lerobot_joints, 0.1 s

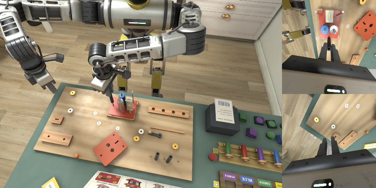R joints 125 66 -114 108 -75 94 -96, 401 -322 184, 0 0 -100, 71 71 0, 15. L joints 110 -4 -100 82 112 -83 -28, 386 -97 158, 0 0 -100, 94 -34 0, 13. Torso joints 343. Base. Camera 758 60 742, -53 -4 -84, -7 100 0
{"right_j1.pos": 125.0, "right_j2.pos": 66.4, "right_j3.pos": -114.0, "right_j4.pos": 107.7, "right_j5.pos": -74.6, "right_j6.pos": 93.9, "right_j7.pos": -95.9, "right_grip.pos": 13, "left_j1.pos": 110.2, "left_j2.pos": -3.5, "left_j3.pos": -99.6, "left_j4.pos": 81.5, "left_j5.pos": 111.9, "left_j6.pos": -82.7, "left_j7.pos": -27.7, "left_grip.pos": 12, "t1.pos": 342.6, "forward.pos": 0.0, "left.pos": 0.0, "turn_left.pos": 0.0}

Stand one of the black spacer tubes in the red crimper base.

{"right_j1.pos": 125.1, "right_j2.pos": 66.4, "right_j3.pos": -114.0, "right_j4.pos": 107.7, "right_j5.pos": -74.6, "right_j6.pos": 94.0, "right_j7.pos": -95.9, "right_grip.pos": 13, "left_j1.pos": 108.4, "left_j2.pos": -3.7, "left_j3.pos": -102.0, "left_j4.pos": 82.7, "left_j5.pos": 110.4, "left_j6.pos": -79.8, "left_j7.pos": -27.1, "left_grip.pos": 0, "t1.pos": 342.2, "forward.pos": -0.1, "left.pos": 0.0, "turn_left.pos": 0.0}
